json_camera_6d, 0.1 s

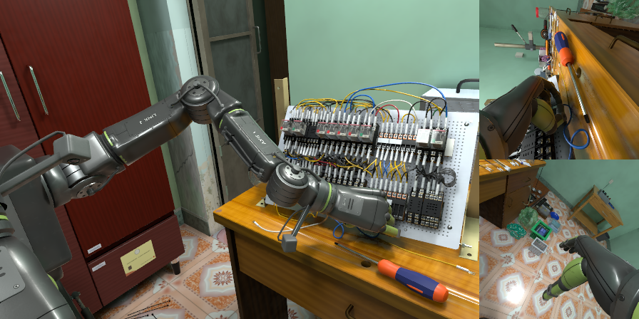R -141 191 267, 12 92 38, 71 19 -68, 96, tips 15 -12 123, 21 106 124, 4 106 125, -13 107 122, -28 104 102. L 284 139 643, 66 38 64, -68 -3 73, 0, tips 20 -38 107, 21 -52 108, 7 -45 62, -10 -43 56, -22 -42 51. Camera 425, -12 -92 -38
{"right": {"position": [-0.141, 0.191, 0.267], "rotation": [0.692, -0.350, 0.632, 0.713, 0.187, -0.676], "gripper": 0.096, "thumb": [0.015, -0.012, 0.123], "index": [0.021, 0.106, 0.124], "middle": [0.004, 0.106, 0.125], "ring": [-0.013, 0.107, 0.122], "little": [-0.028, 0.104, 0.102]}, "left": {"position": [0.284, 0.139, 0.643], "rotation": [-0.301, 0.923, -0.240, -0.685, -0.034, 0.728], "gripper": 0.000, "thumb": [0.020, -0.038, 0.107], "index": [0.021, -0.052, 0.108], "middle": [0.007, -0.045, 0.062], "ring": [-0.010, -0.043, 0.056], "little": [-0.022, -0.042, 0.051]}}

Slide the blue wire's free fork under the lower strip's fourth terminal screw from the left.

{"right": {"position": [-0.141, 0.191, 0.266], "rotation": [0.692, -0.351, 0.631, 0.712, 0.186, -0.677], "gripper": 0.096, "thumb": [0.015, -0.012, 0.123], "index": [0.021, 0.106, 0.124], "middle": [0.004, 0.106, 0.125], "ring": [-0.013, 0.107, 0.122], "little": [-0.028, 0.104, 0.102]}, "left": {"position": [0.285, 0.138, 0.644], "rotation": [-0.301, 0.924, -0.237, -0.684, -0.036, 0.728], "gripper": 0.000, "thumb": [0.021, -0.046, 0.102], "index": [0.021, -0.045, 0.104], "middle": [0.007, -0.045, 0.062], "ring": [-0.011, -0.042, 0.056], "little": [-0.022, -0.042, 0.051]}}
